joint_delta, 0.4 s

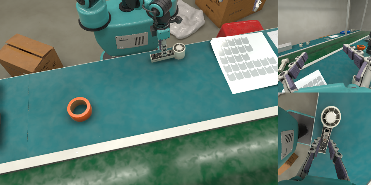R joints -45 13 138 3 87 -48, 310 123 817, 0 7 -100, 100 6 0, 28. L joints 73 3 136 86 101 95, 358 390 1067, 88 -48 -7, -47 -88 11, 116. Torso joints 22. Camera 1051 -67 1714, -51 4 -86, 16 99 -4

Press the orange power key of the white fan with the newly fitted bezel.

R502500502500501498472
